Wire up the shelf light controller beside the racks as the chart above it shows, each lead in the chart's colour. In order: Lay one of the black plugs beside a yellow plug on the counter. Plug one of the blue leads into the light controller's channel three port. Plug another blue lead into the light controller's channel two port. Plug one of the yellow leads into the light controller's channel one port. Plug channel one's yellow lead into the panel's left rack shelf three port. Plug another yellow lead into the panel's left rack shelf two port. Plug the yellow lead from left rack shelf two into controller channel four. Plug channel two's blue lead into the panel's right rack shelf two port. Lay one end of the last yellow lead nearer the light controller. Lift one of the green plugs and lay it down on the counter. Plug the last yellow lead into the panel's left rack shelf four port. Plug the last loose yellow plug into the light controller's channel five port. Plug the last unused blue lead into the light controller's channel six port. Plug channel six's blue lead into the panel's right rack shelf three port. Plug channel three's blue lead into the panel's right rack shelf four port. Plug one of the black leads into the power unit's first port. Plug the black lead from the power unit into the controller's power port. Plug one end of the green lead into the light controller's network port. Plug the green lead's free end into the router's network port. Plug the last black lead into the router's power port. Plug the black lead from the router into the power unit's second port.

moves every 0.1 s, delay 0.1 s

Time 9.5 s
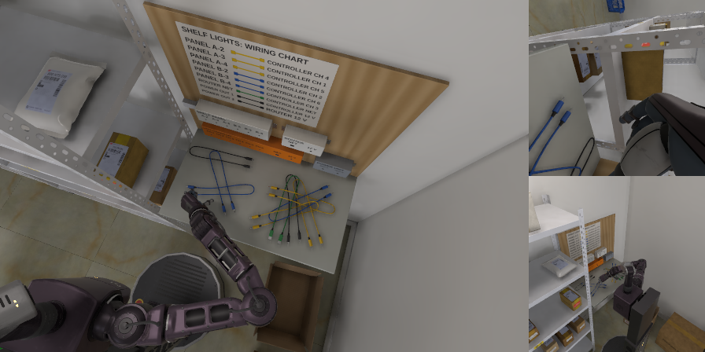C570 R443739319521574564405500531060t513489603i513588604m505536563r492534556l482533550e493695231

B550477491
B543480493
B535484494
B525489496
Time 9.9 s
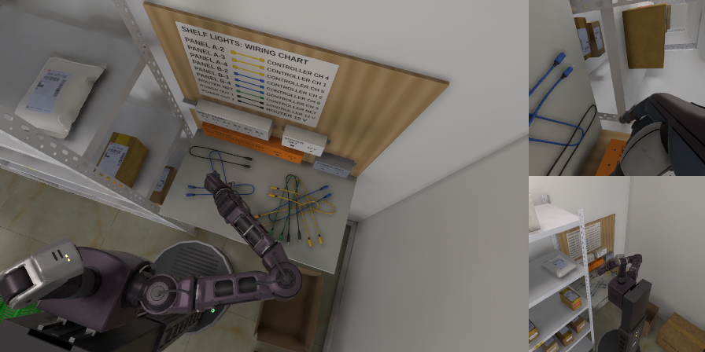C570 R461739334522574563406500534060t513489603i513588604m505536563r492534556l482533550e509695246

B514494498
hold
hold
hold
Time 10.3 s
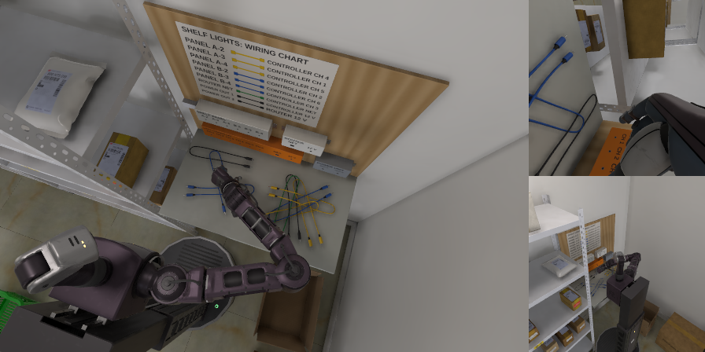C570 R465739338523574563406500534060t513489603i513588604m505536563r492534556l482533550e515695250

hold
hold
hold
hold
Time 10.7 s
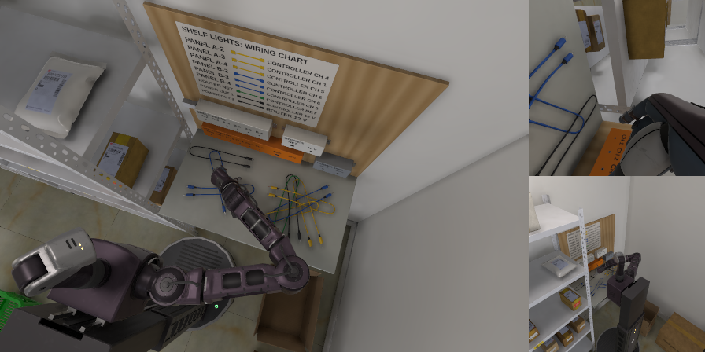C570 R465739338523574563406500534060t513489603i513588604m505536563r492534556l482533550e515695250

hold
R498500499499503502500t500509501i500490501
R499500499497507505500t500512501i500488501
R500501499495512508500t500515501i500487501
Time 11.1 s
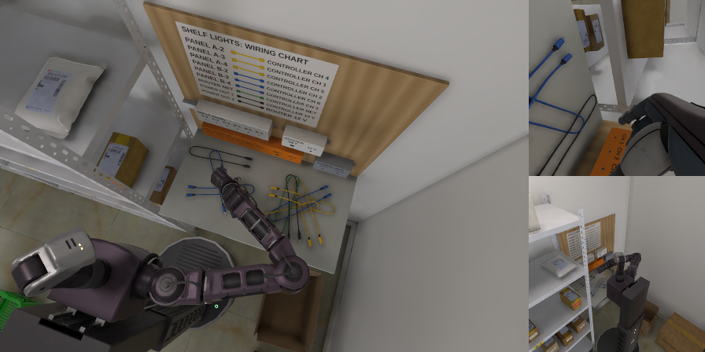C570 R465739337523575562407498536052t513494604i513582606m505536563r492534556l482533550e515695250

R501502500494515510500t500512500i500489500
R502504502494516511500t500512500i500489500
R504505504494516512500t500513500i500490500
R506507505494516511500t500511500i500488500
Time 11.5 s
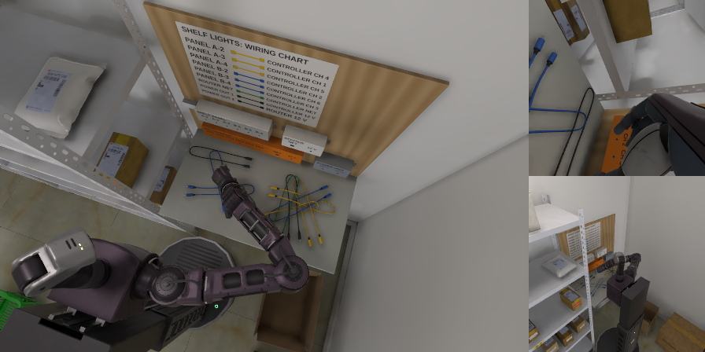C570 R466740337523583551417489555029t513510605i513567606m505536563r492534556l482533550e514696251

R508509506494516511500t500509500i500494500
R509510508494516511500t500504500i500494500
R510510510494516511500t500508498i501488497m500500499r500500499
R511511511494517511500t500503500i500497500m500501500
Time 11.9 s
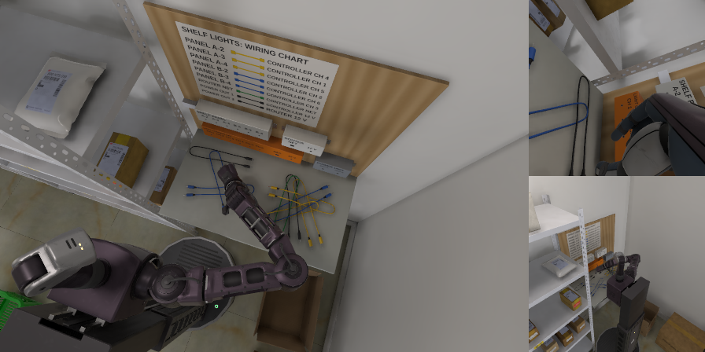C570 R469744340519590539434483573015t513520605i513558606m505536563r492534556l482533550e514699252

R512513511494517511500t500509498i501490497m500500499
R512513512494516511500t500499501i499504501m500500501
R512514512494516511500
R513514513494516511500r500500501
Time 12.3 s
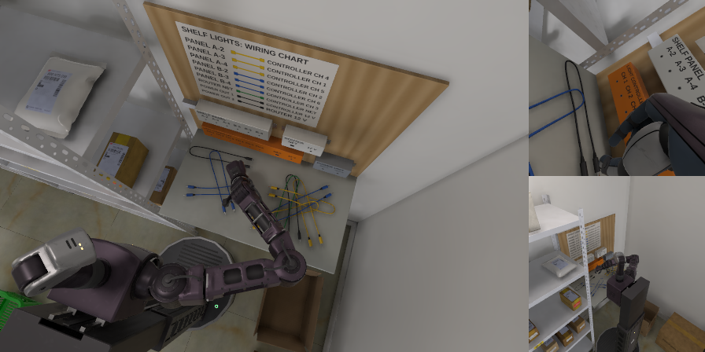C570 R474749344512595527455480587006t513525604i513552605m505536562r492534555l482533550e514701255

R513514513494516511500
R512515513494516511500
R512516511494516511500i500501500
R511515511495516511500
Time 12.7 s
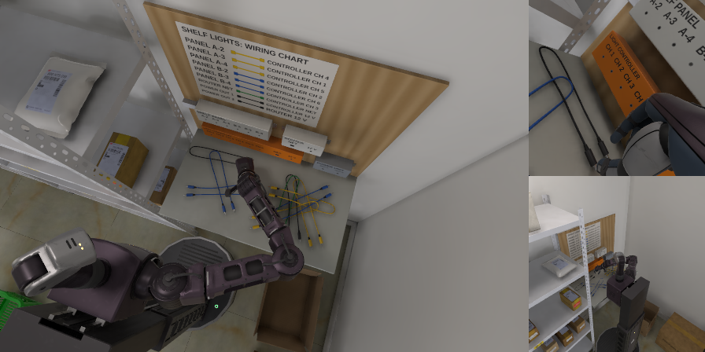C570 R480756349501598518479483596011t513522605i513556605m505536563r492534556l482533550e513704258

R511515511494516511500
R509514510494516510500e497504510
R509514508494516510500
R507514507494517511500
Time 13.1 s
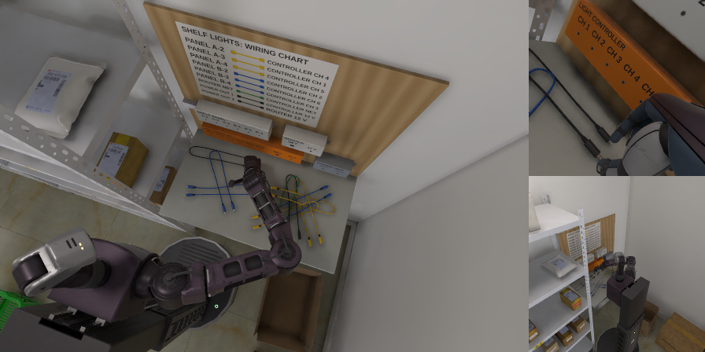C570 R484762353489599511503490599011t513522605i513556605m505536563r492534556l482533550e511707262

R506514506494516511500
R503511504495513509500
R501507502497510506500
R500503501
